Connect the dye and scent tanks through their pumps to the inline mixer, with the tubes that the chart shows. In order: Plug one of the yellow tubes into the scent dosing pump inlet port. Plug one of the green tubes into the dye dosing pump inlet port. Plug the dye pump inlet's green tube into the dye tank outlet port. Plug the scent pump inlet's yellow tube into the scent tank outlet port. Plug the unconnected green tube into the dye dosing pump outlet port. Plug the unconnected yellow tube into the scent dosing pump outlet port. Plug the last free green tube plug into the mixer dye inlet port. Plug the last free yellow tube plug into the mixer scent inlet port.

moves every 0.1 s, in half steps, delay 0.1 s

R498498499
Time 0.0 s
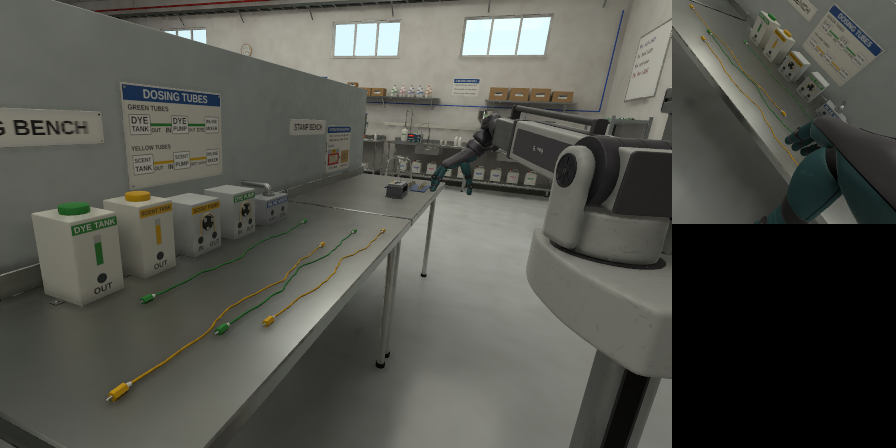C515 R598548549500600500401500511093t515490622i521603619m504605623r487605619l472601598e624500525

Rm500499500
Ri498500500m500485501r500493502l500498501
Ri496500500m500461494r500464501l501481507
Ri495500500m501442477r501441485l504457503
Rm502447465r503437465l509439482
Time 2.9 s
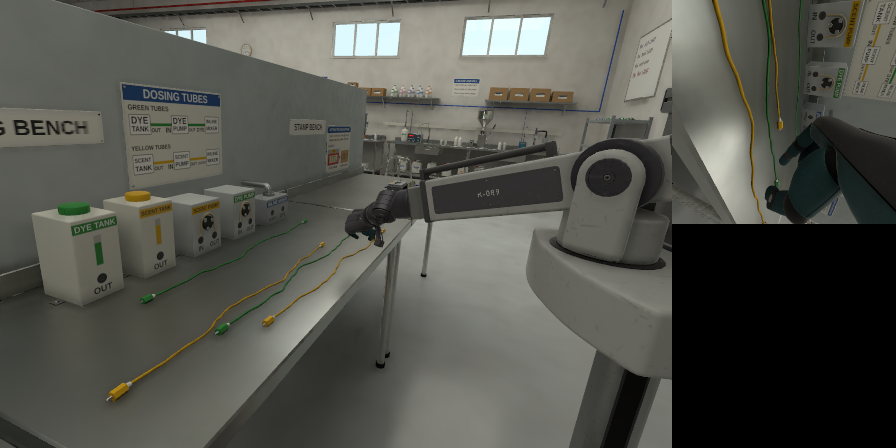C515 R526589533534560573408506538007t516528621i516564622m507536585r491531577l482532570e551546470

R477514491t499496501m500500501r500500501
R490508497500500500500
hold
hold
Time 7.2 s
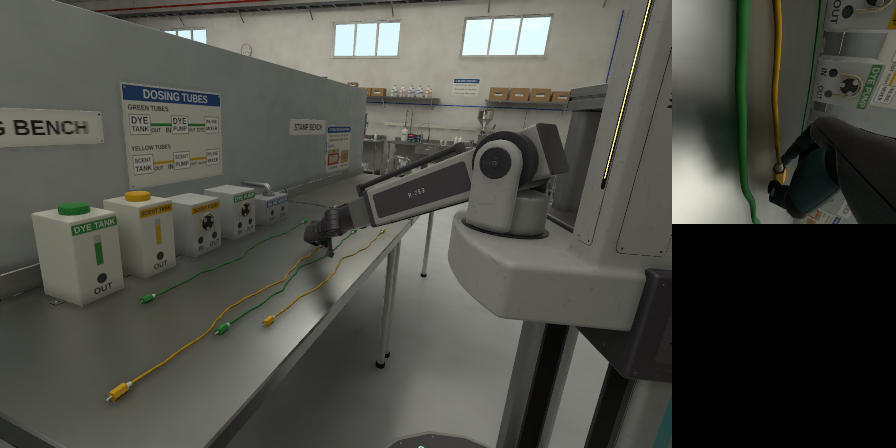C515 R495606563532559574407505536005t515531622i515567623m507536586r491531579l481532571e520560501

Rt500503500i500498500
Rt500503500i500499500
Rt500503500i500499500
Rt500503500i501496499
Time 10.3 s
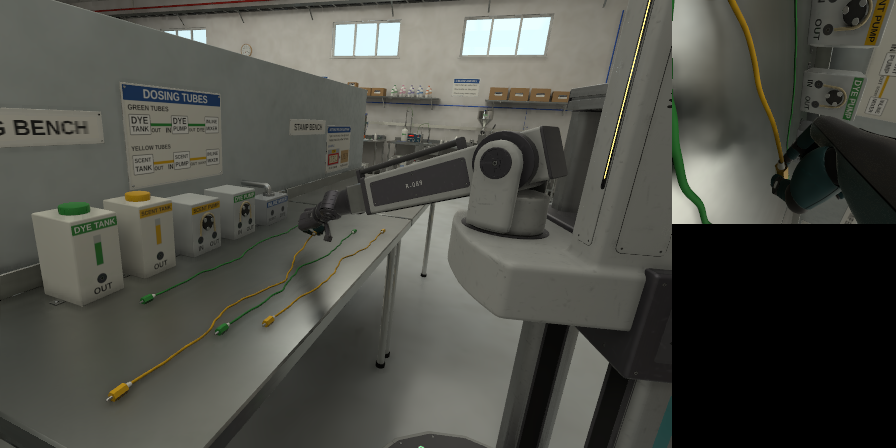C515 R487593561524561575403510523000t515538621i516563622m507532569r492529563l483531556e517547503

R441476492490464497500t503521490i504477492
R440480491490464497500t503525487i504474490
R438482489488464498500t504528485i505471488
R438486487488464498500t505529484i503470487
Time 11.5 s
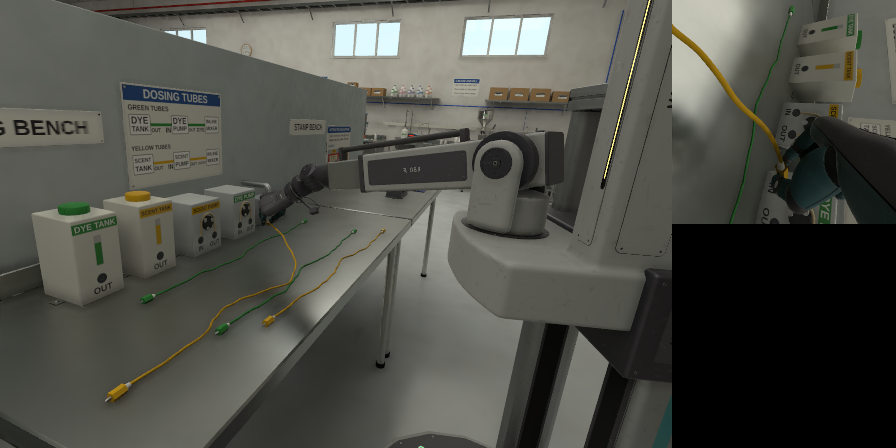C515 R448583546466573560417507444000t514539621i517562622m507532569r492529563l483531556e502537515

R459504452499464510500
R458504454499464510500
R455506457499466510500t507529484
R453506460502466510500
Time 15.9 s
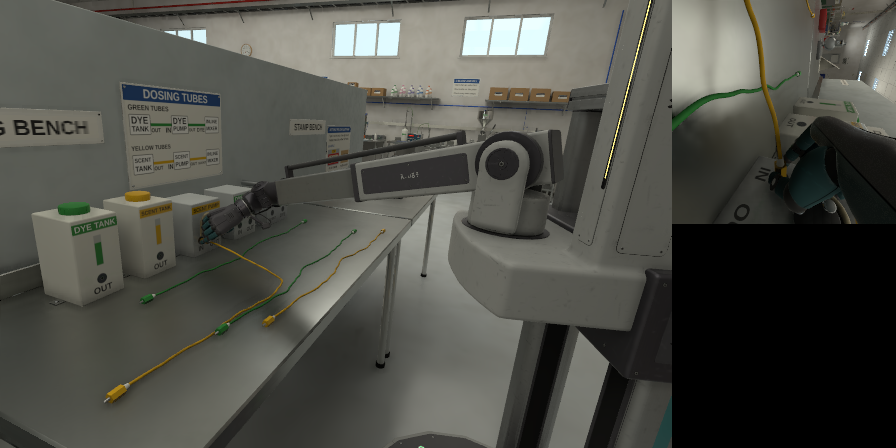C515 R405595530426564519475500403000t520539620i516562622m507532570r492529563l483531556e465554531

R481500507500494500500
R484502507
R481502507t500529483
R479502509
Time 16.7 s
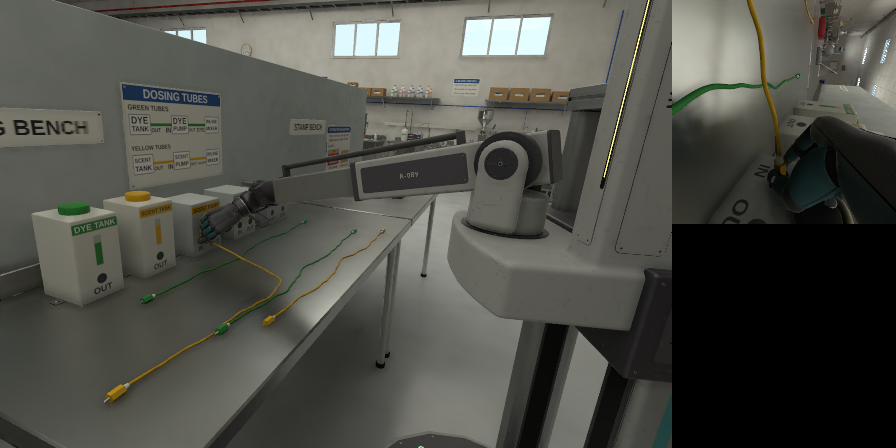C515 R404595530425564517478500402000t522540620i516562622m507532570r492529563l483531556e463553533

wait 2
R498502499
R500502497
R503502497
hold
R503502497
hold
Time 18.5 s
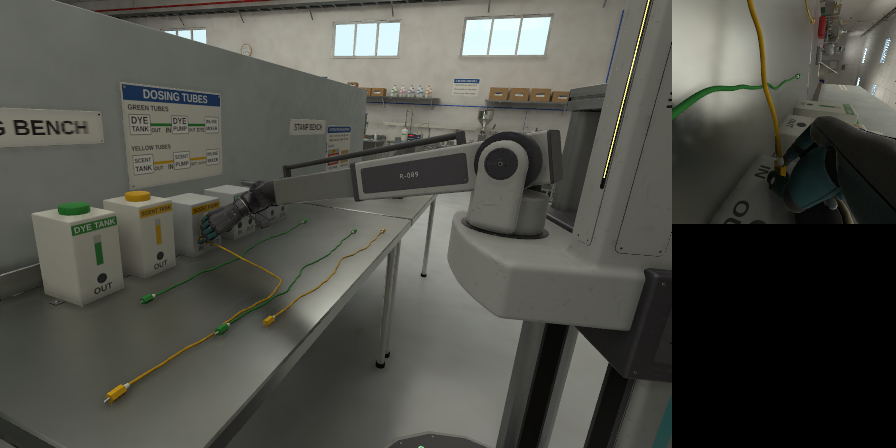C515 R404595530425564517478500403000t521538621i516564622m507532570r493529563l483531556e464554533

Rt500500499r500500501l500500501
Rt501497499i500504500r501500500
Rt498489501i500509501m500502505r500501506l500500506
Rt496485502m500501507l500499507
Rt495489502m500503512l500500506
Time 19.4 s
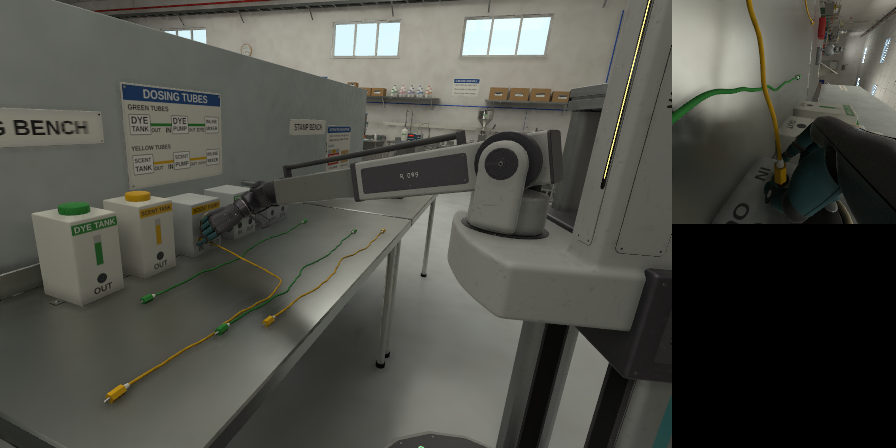C515 R405595530425564517478500403013t519527621i515574623m507535583r492531576l482531567e464554533

R499498502i500498500r500500501l500501502
R500496500t492493501m500501502r500500501l500501502
R500492500m500500502l500501502
R504484498t493494501
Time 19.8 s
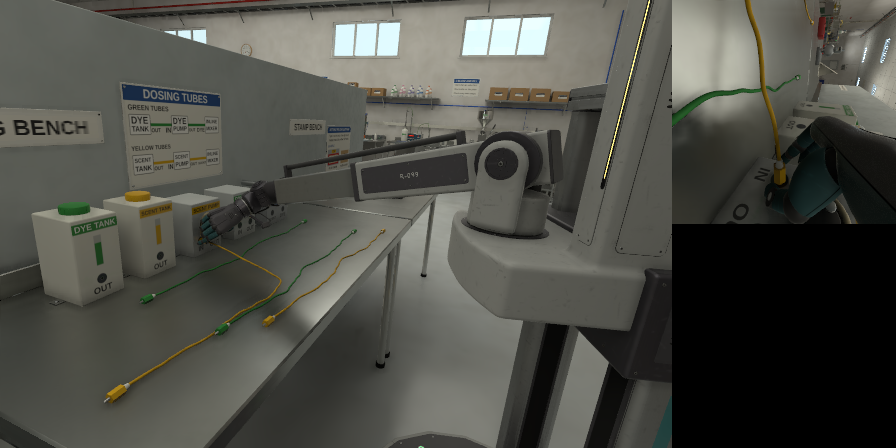C515 R405595529425564517478500403015t516524622i515572623m506536585r491532578l482532569e465553532

R512476495t493495501
R525470489l500500501
R544466482t502502500
R569464472t505504500
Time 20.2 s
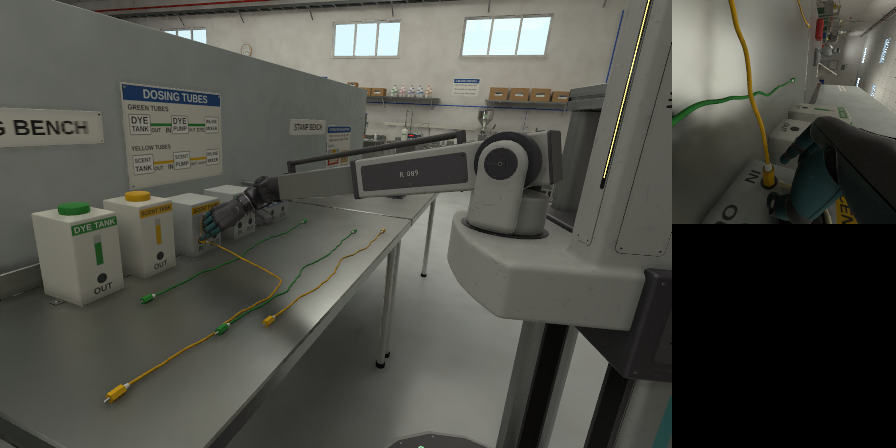C515 R410589528425564517477500403020t509519623i515572623m506536587r491532578l482532570e471547529

R584464463
R588462462
R581464466
R562472474
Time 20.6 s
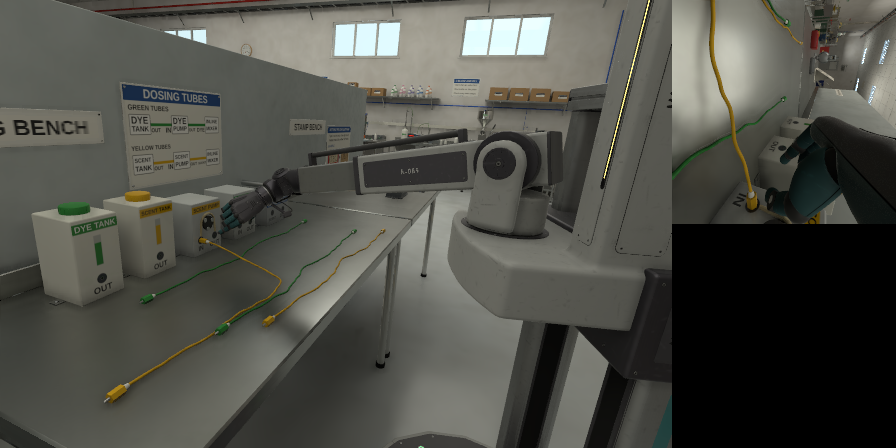C515 R428581520425564517477500403016t514523623i515572623m506536587r491532578l482532570e489540521

R538482483
R518492491
hold
hold
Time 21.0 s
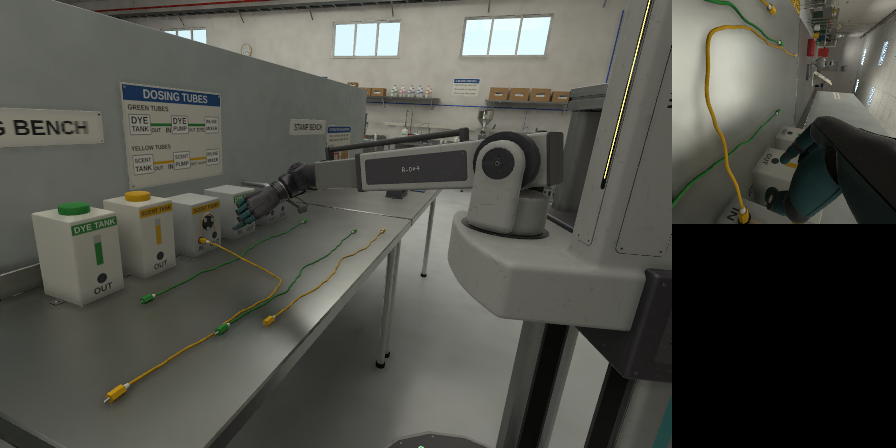C515 R436577516425564517478500403016t514523623i515572623m506536587r491532578l482532570e495537518

hold
B499497500
B497492500
B495486500
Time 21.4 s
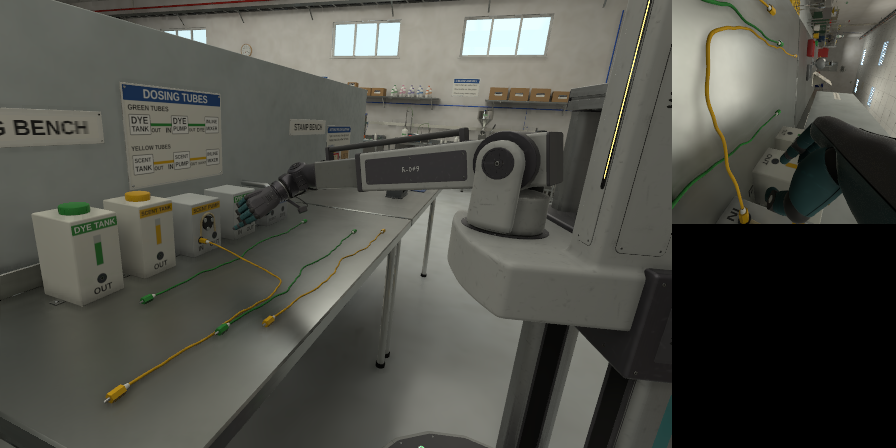C515 R436577517425564517478500403016t514523623i515572623m506536587r491532578l482532570e495537520

B493479500
B490473500
B488468500
R500500503 B487463499
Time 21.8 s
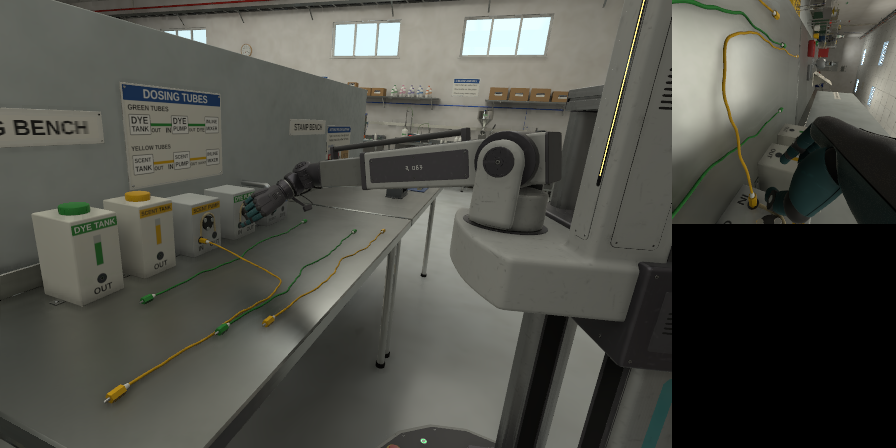C515 R441577527425564517478500403016t514523623i515572623m506536587r491532578l482532570e501537531

B485458499
B483453500
B482450500
B481447499
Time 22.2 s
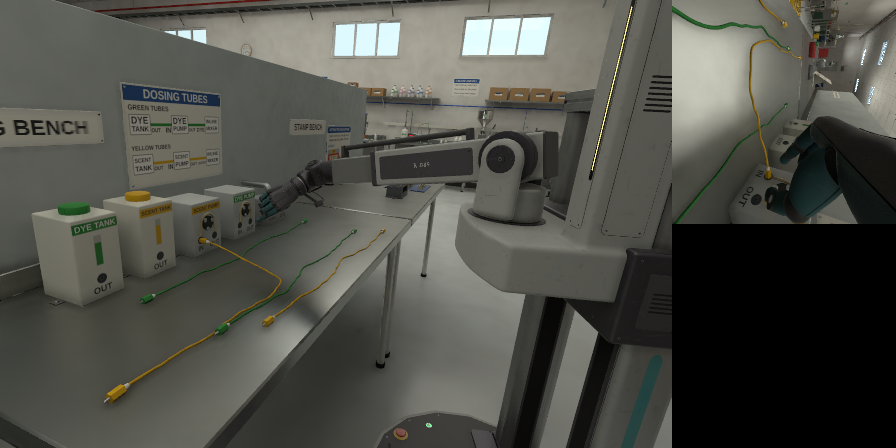C515 R450577546425564517478500403016t514523623i515572623m506536587r491532578l482532570e510537550

B481445499
B480444500
B480444500
B480445500
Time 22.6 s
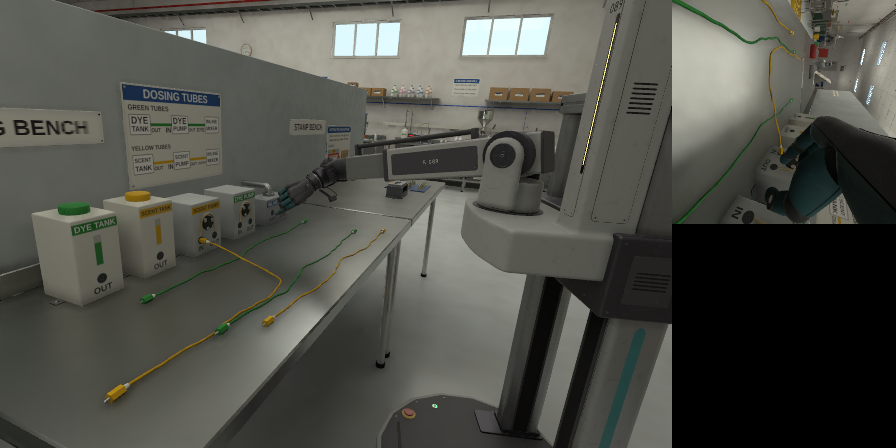C515 R462577570425564517477500403016t514523623i515572623m506536587r491532578l482532570e522537574

B480446500
B481447499
B482450499
B483453500
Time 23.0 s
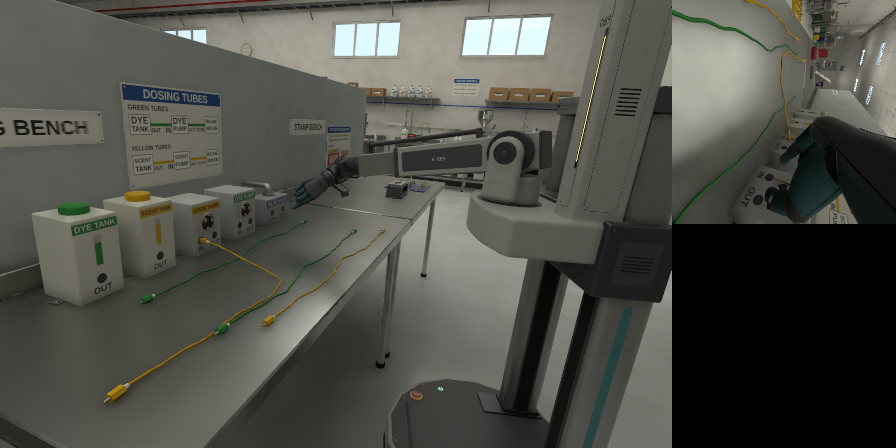C515 R474577595425564517477500403016t514523623i515572623m506536587r491532578l482532570e533537596

B485457500
B487462500
B488468500
B490473499
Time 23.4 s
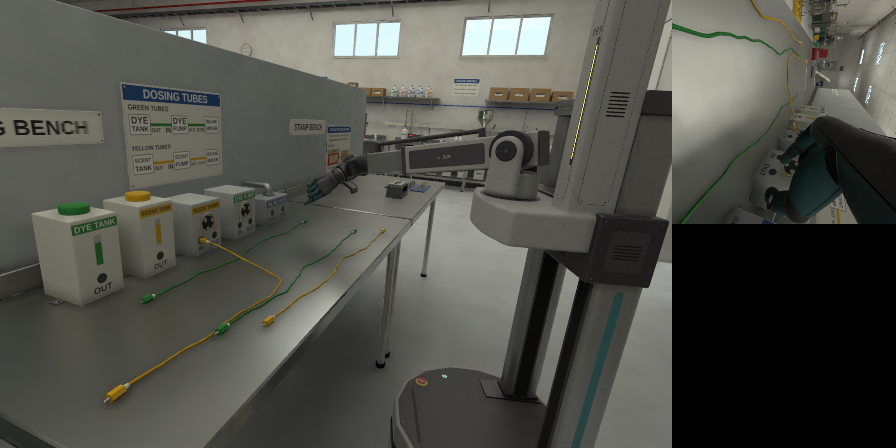C515 R482577610425564517477500403016t514523623i515572623m506536587r491532578l482532570e541537613

B493479499
B495486500
B497492500
hold
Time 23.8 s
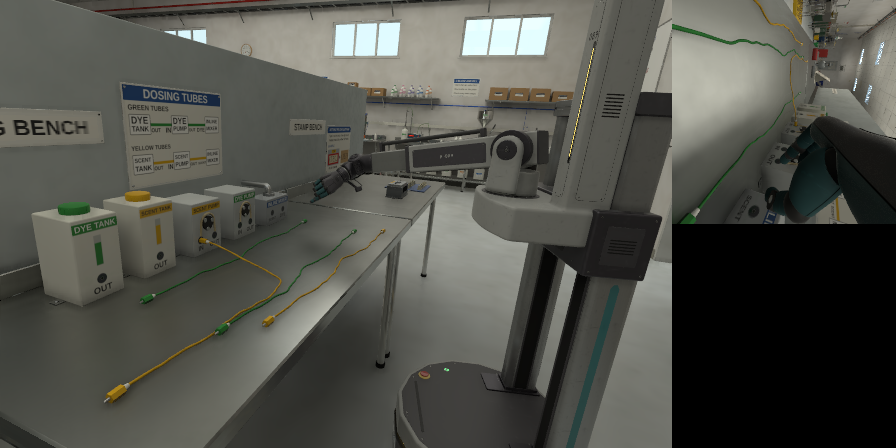C515 R486577618425564517477500403016t514523623i515572623m506536587r491532578l482532570e544537619

hold
hold
R495504503500506500500
R492508509500512500500
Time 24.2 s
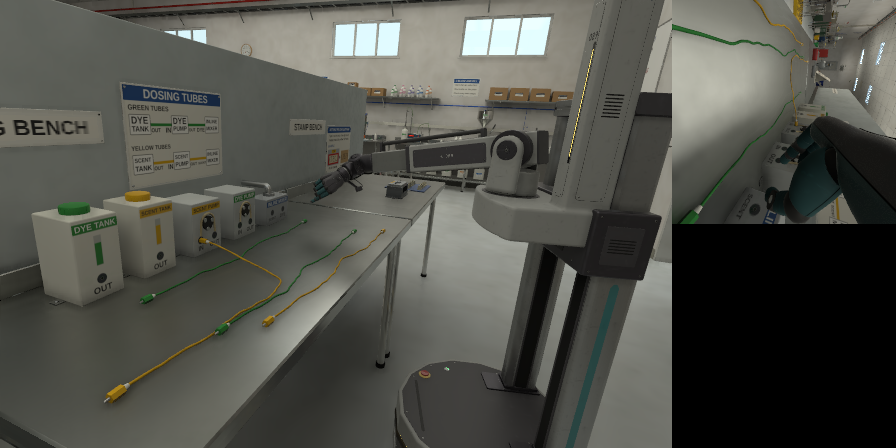C515 R486577618425564518476500403016t514523623i515572623m506536587r491532578l482532570e545538619

R492510509501520498500
R492508506503526500500
R490506505503530500500
R490508505501534498500
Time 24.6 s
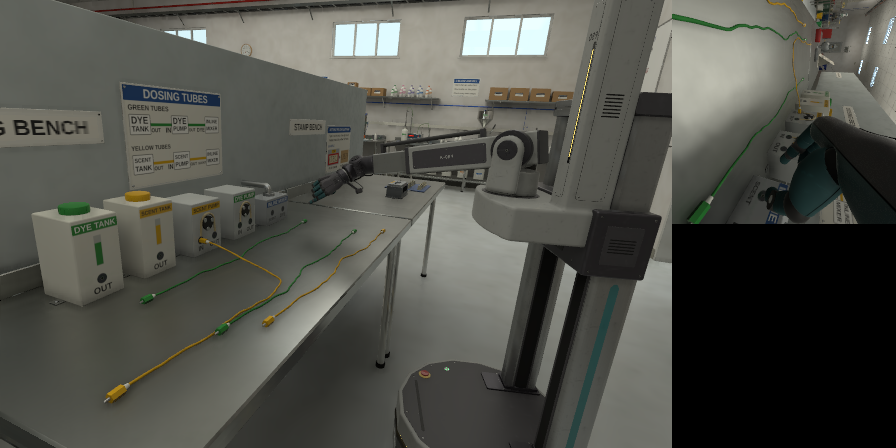C515 R484579621430564531461501408016t514523623i515572623m506536587r491532578l482532570e546539614

R490510505503536500500
R491510508503536500500
R491508508503536500500
R489508507503536500500
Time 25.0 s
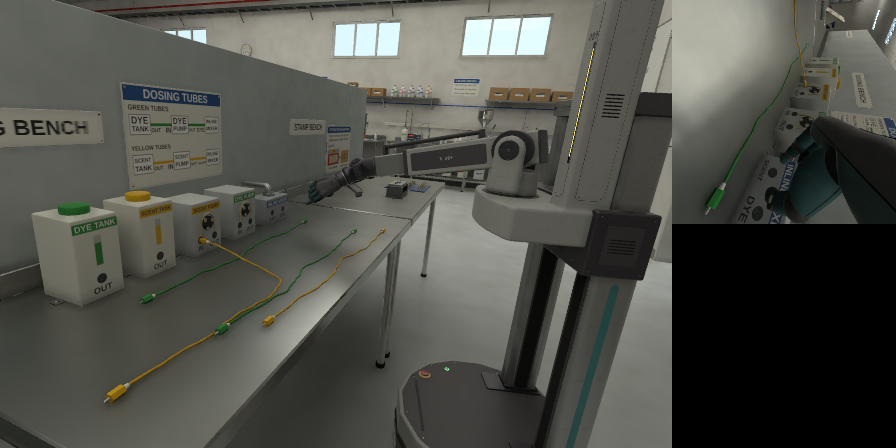C515 R483581623441564549438502422016t514523623i515572623m506536587r491532578l482532570e546540605

R489508507503536500500
R491510508503536500500
R489510507503536500500
R489508507504536498500
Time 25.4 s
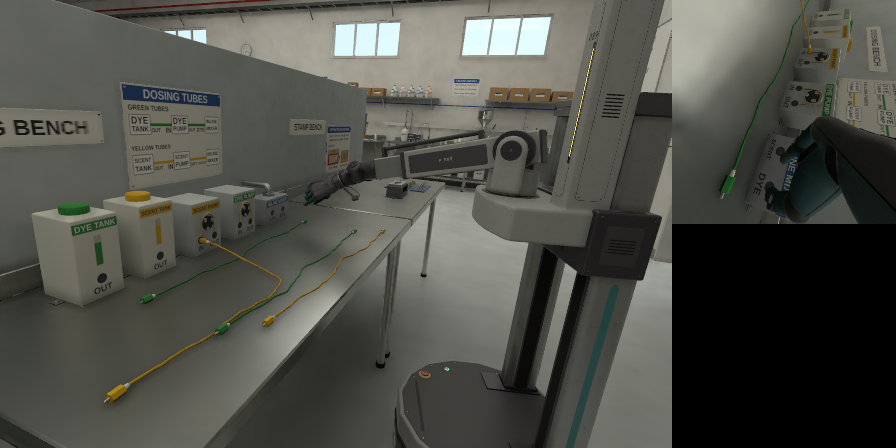C515 R481583626457563564419503442016t514523623i515572623m506536587r491532578l482532570e543542596

R488508508503536497500
R488510508501536498500
R488510508503536500500
R486510507503536500500
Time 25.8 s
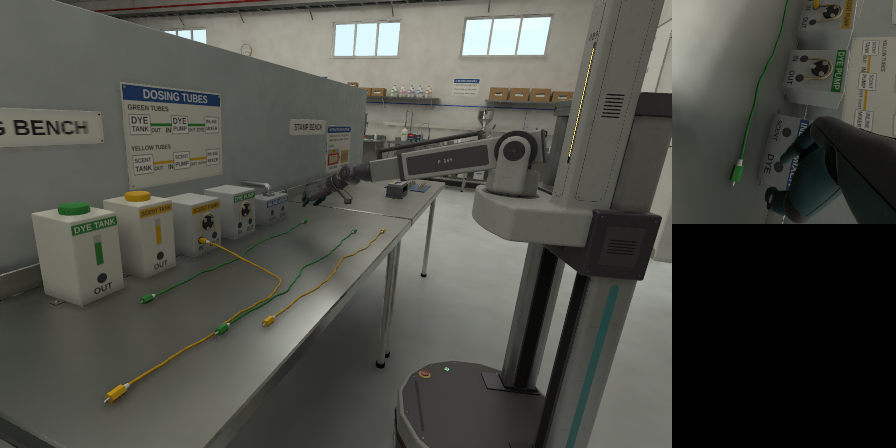C515 R480585628477563574406505466016t514523623i515572623m506536587r491532578l482532570e536543589

R486508507503536500500
R488508511503536500500
R487508512504536498500
R487508512504536498500
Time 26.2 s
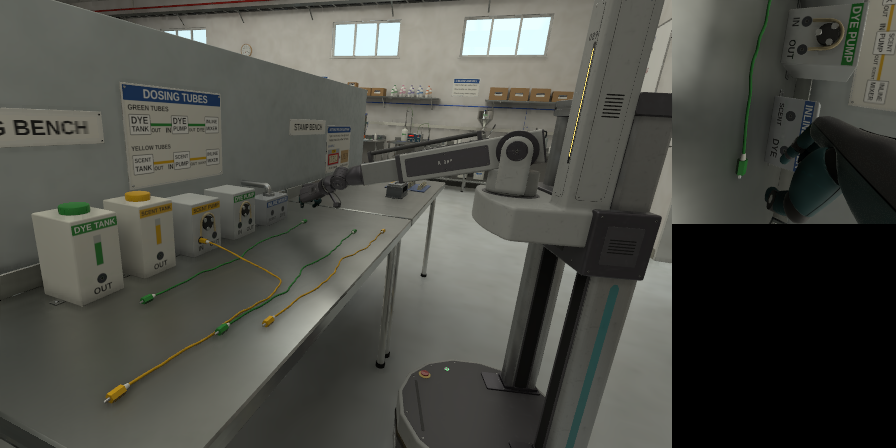C515 R478587630497562578400505492016t514523623i515572623m506536587r491532578l482532570e527545583

R487508512503536500500
R487508512503536500500
R488508514504538498500
R488508511504536498500
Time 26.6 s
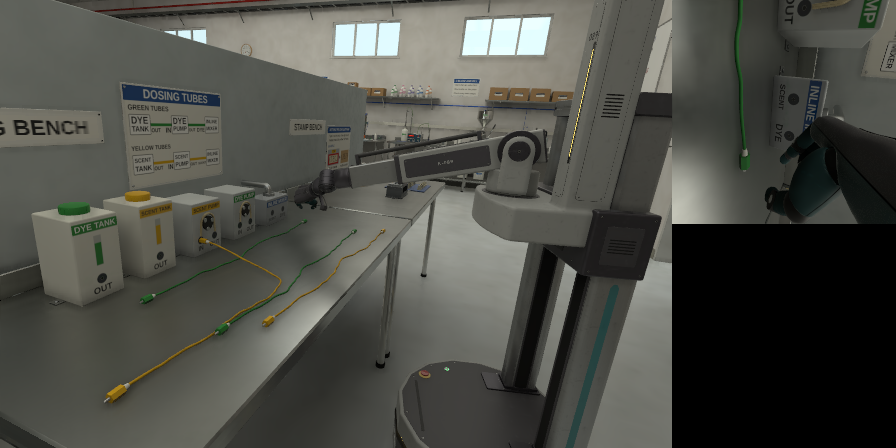C515 R476589633519560577402506520016t514523623i515572623m506536587r491532578l482532570e515548581

R488506511503530500500
R489506509503526500500
R491508511501518498500
R491508511501512498500
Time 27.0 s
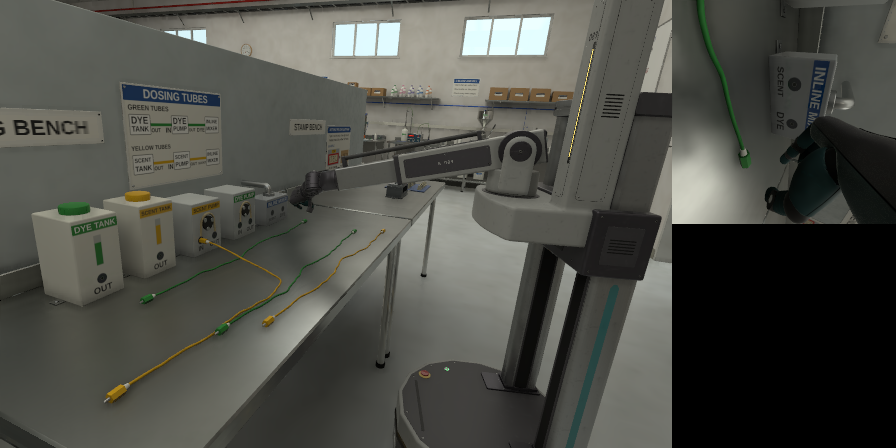C515 R475591635536559572409505541016t514523623i515572623m506536587r491532578l482532570e505550580

hold
hold
hold
hold
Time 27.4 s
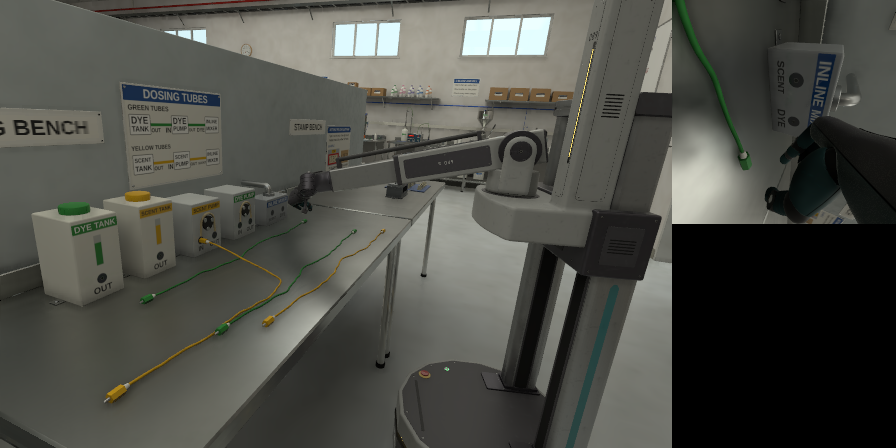C515 R474592636539559571410505544016t514523623i515572623m506536587r491532578l482532570e503551581

R500500503
hold
hold
hold
R500512503
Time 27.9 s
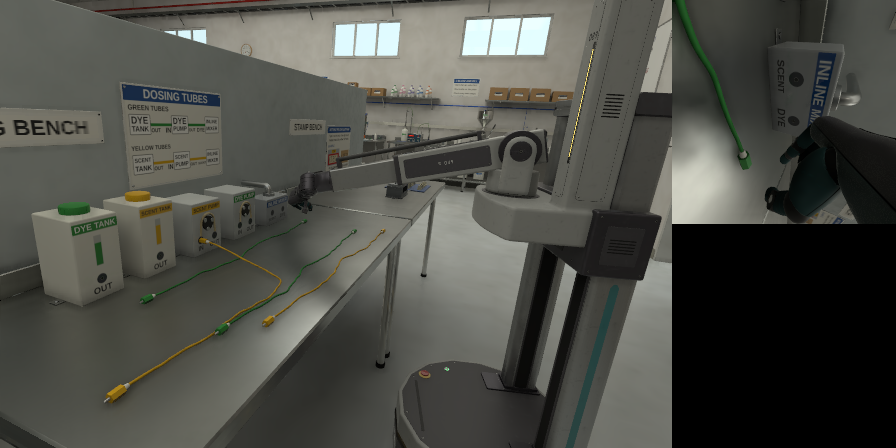C515 R474592636538559571410506544016t514523623i515572623m506536587r491532578l482532570e503551581

R500522503500498500500
R499530504500496500500
R499536504500494500500
R500540503500492500500
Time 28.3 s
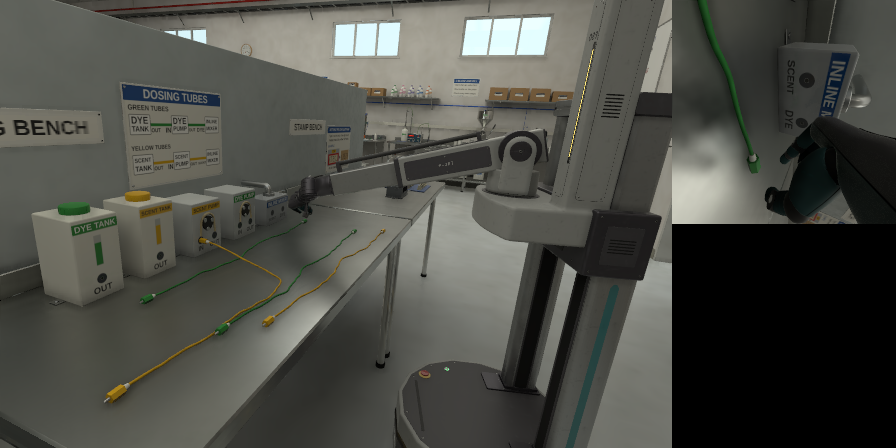C515 R474598637537558572409506541016t514523623i515572623m506536587r491532578l482532570e504556582

R502538501
R500530500498496499500
R499520502
R499514502500500500500
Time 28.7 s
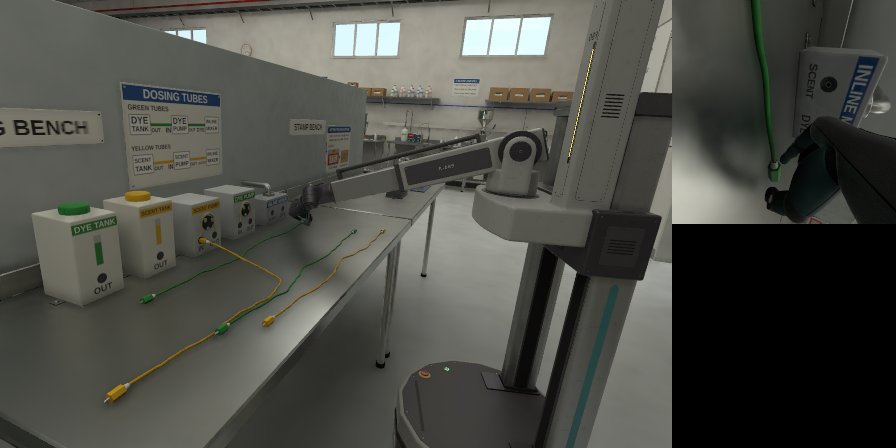C515 R474605637535559573408506538016t514523623i515572623m506536587r491532578l482532570e505562583

R500510500
hold
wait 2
Rt500505499i501492499
Rt500506499i501490499
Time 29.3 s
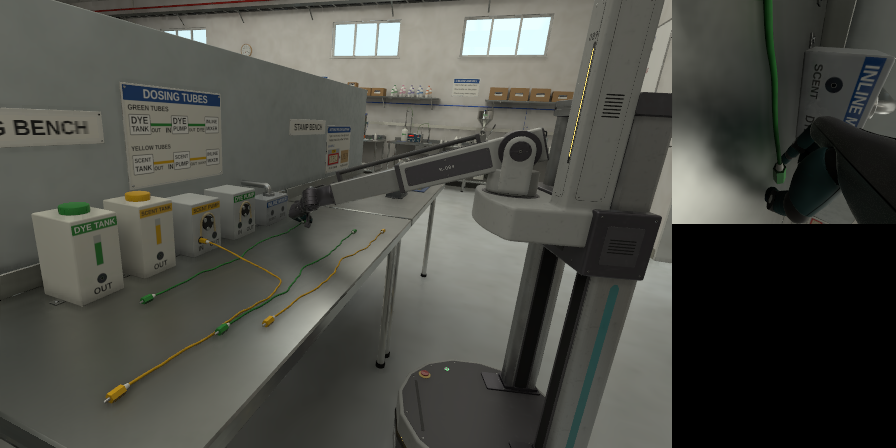C515 R474606637534558574408506539016t514523623i514572623m506536587r491532578l482532570e505563582

Ri501492499
Rt500504500i500496500
Rt500504500i500498500
hold
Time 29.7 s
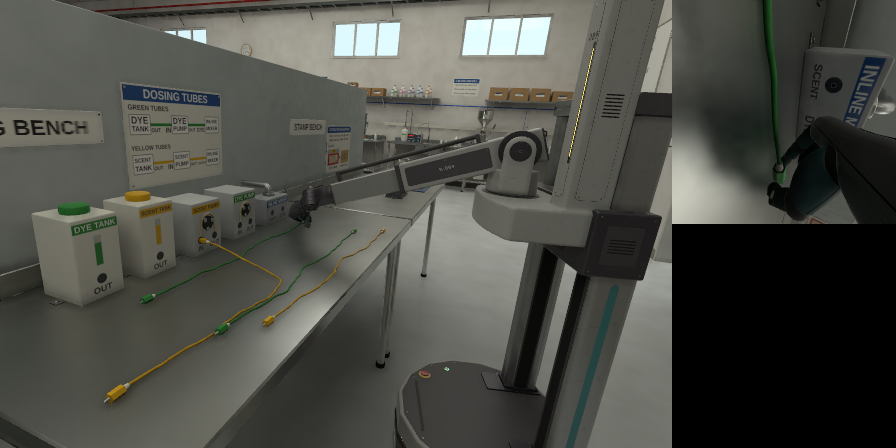C515 R474606637534558574408506539007t515529622i515566623m506536587r491532578l482532570e505563582

Rt500504500i500496499
Rt501504500i501495499
Rt500504500i500496499
Rt500504500i500499500
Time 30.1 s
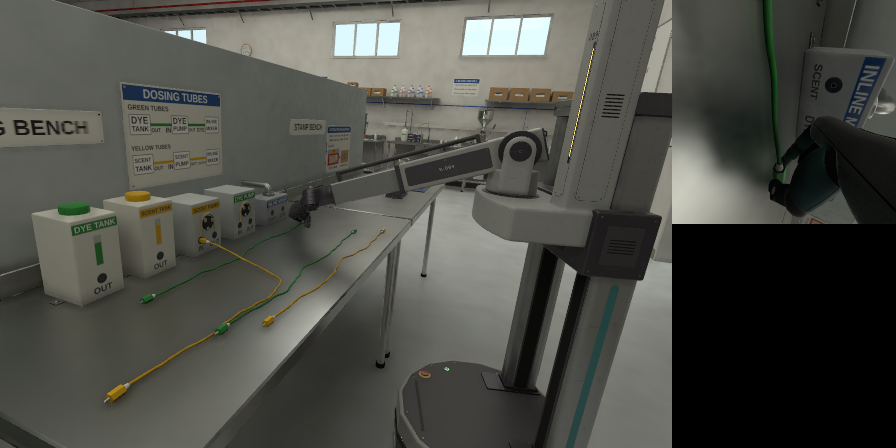C515 R474606637534558574408506539001t515534622i516564622m506536587r491532578l482532570e505563582

Rt500505498i500499500m500500499
Rt502518492i502485496m500499496r500499496l501500498
Rt504528485i505472490m500498496l502499496
Rt504529484i506467487m500498496r500499496
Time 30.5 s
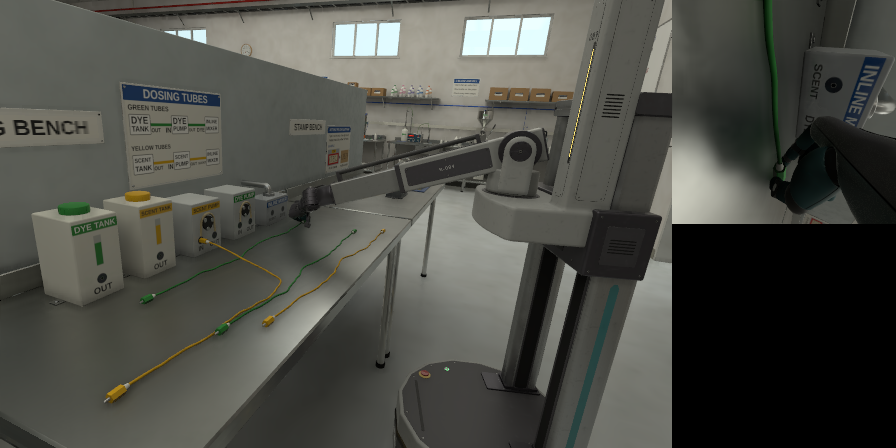C515 R474606637534558574408506539000t515539620i516563622m506536585r491531577l482532569e505563582

Ri506468486m501498496r500499496l502499496
Rm501498496r500499496l501499496
Rt504527485i506468486m501499496r500499496l501499496
Rm500499496r500499496l501499496
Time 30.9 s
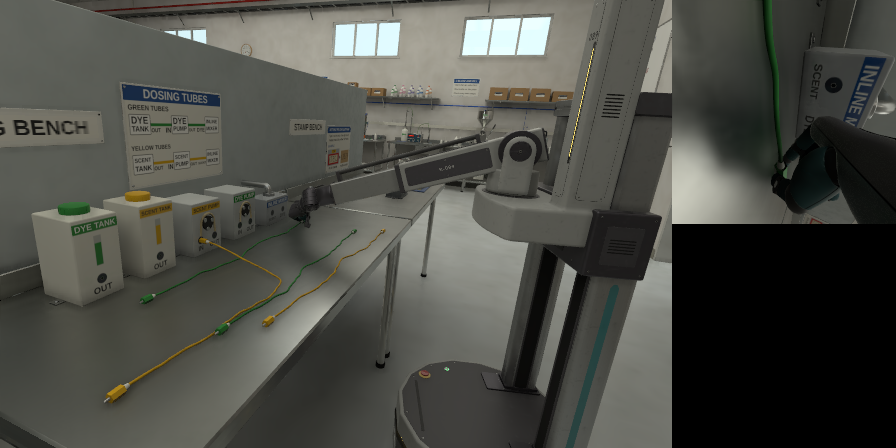C515 R474606637534558574408506539000t515539620i516562622m507534581r492530573l483531564e505563582

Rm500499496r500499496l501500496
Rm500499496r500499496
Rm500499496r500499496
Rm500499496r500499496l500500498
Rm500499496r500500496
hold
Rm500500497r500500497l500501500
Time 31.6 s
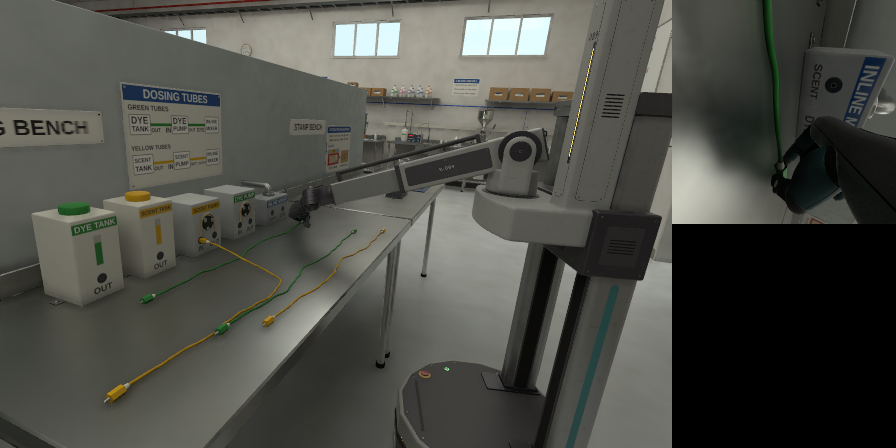C515 R474606637534558574408506539000t515539620i516562622m507532571r492528565l483531557e505563582

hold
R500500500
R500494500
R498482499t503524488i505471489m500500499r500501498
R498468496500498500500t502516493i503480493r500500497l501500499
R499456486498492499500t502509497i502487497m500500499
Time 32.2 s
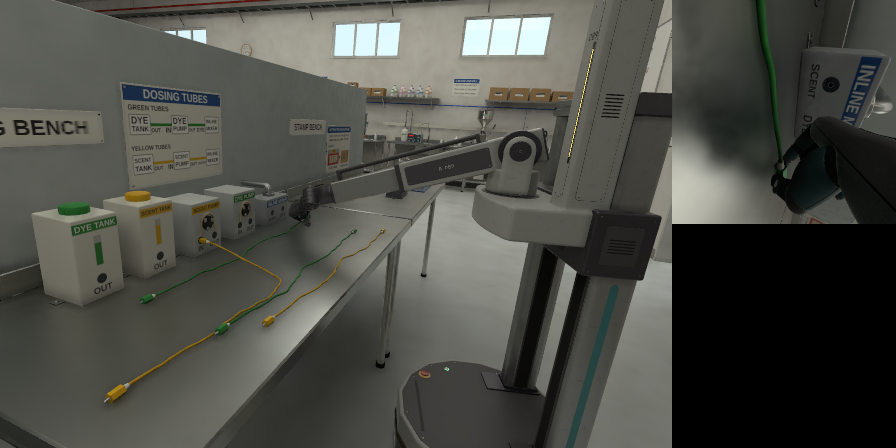C515 R474603637534559573408506538000t515539620i516562622m507532570r492529565l483531557e505559582

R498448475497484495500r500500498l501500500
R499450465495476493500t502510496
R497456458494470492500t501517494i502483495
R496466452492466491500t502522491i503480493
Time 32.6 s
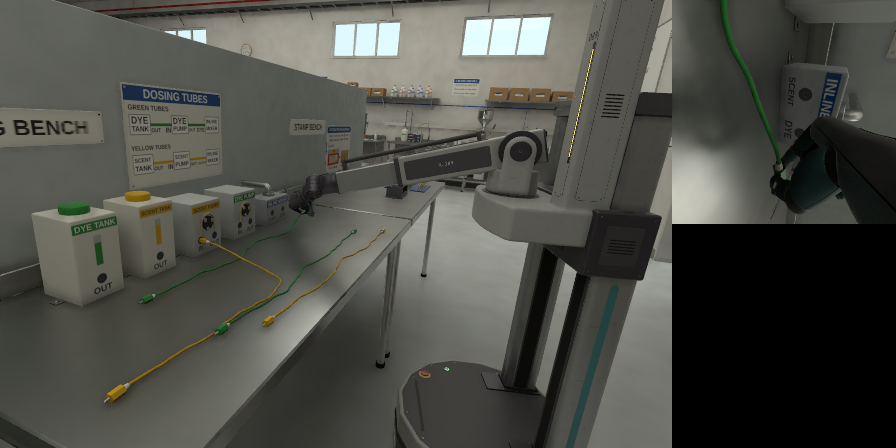C515 R474592630526559576404510524000t516537621i517560622m507532570r492528563l483531555e511548578

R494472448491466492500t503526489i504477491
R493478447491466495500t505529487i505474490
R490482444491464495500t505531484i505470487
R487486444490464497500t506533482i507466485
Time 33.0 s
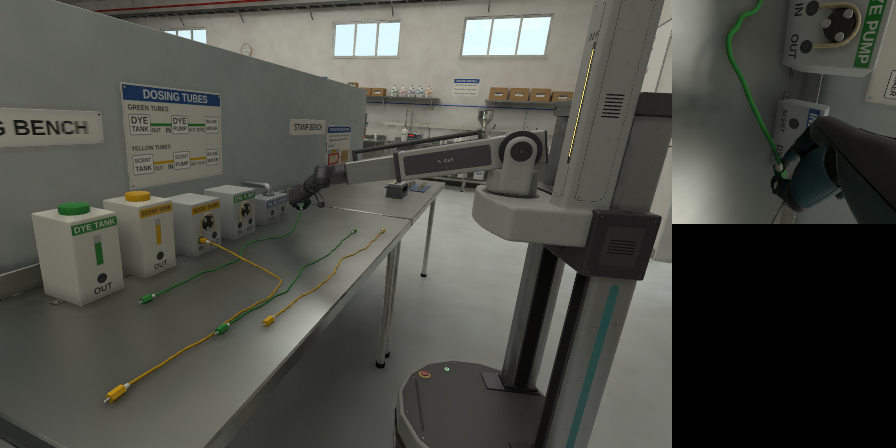C515 R471586618509563577401516497000t515538622i516561622m507532570r492528563l483531555e518541573

R484490445490466497500i507465484
R483492443490466499500
R480494443490464502500
R479496445490464502500
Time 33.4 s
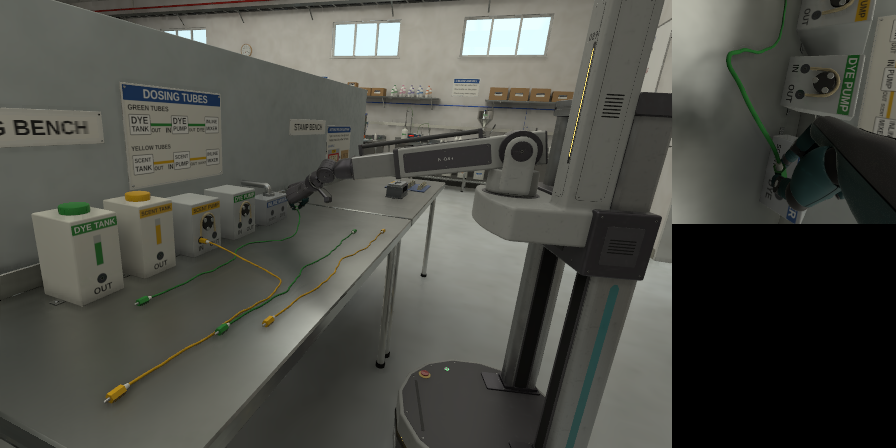C515 R467584605489568573406517470000t514539622i516560622m507532570r492528563l483531555e521537571

R477498447492464504500
R474500447493464505500
R473502448494464508500
R472504450494464508500t507533481i506467485
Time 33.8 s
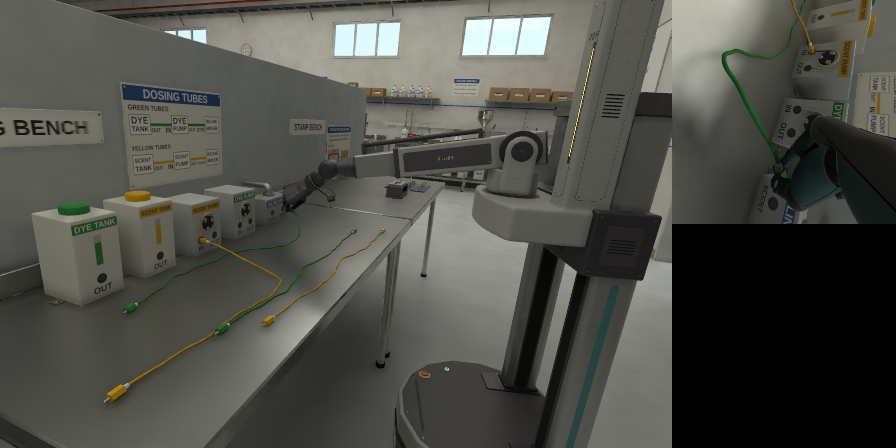C515 R461583593469570564417512445000t514538622i516561622m507532570r492528563l483531555e522537570

R469504453495464509500
R465504455495464512500
R463504458495464512500
R459506462498464512500
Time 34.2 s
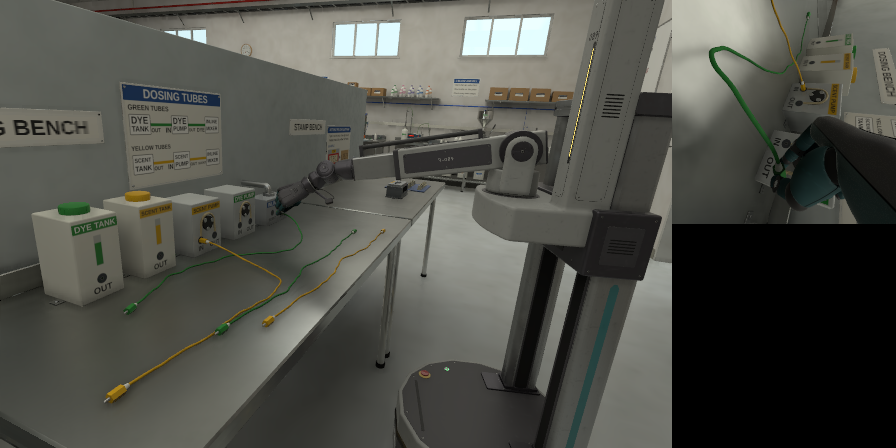C515 R454583581448569551434505425000t515538622i517561622m507532570r492528563l483531555e519540570

R456506465500464513500
R453508468501468511500
R452508473501474508500
R456506478499480507500
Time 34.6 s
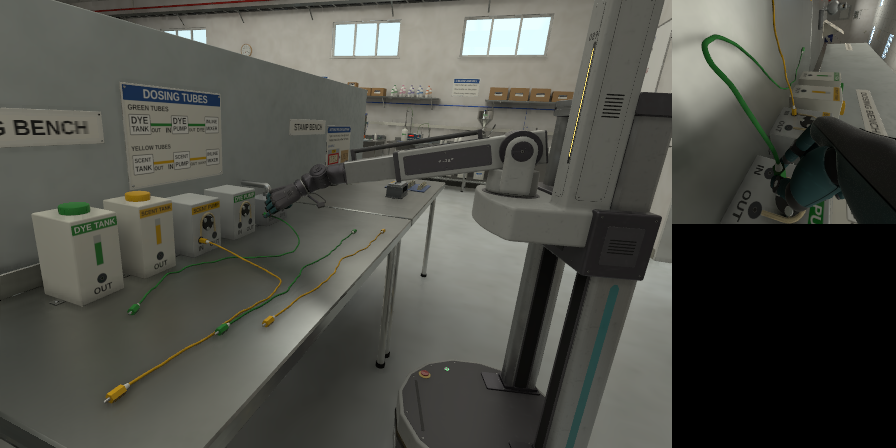C515 R444584573432563536454501411000t515538622i517561622m507532570r492528563l483531555e510544573

R463506485
R475504492499496502500
Rt508534481
R498500499t507531483i505470487l500500501
